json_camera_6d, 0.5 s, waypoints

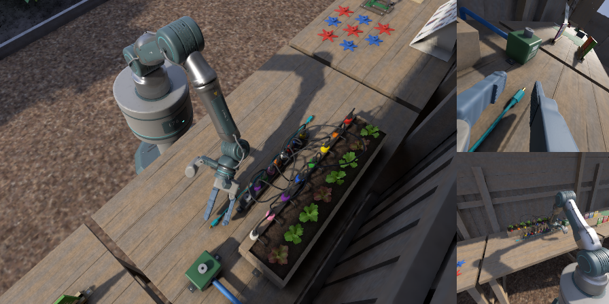R -64 219 966, -36 93 -2, -93 -35 9, 48. Base. Camera 987, -1 -51 -86
{"arm": {"position": [-0.064, 0.219, 0.966], "rotation": [-0.081, -0.051, -0.995, -0.931, -0.352, 0.093], "gripper": 0.048}, "base": [0.000, 0.000, 0.000]}

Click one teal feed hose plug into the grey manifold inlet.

{"arm": {"position": [-0.056, 0.229, 0.975], "rotation": [-0.080, -0.058, -0.995, -0.931, -0.352, 0.096], "gripper": 0.028}, "base": [0.000, 0.000, 0.000]}
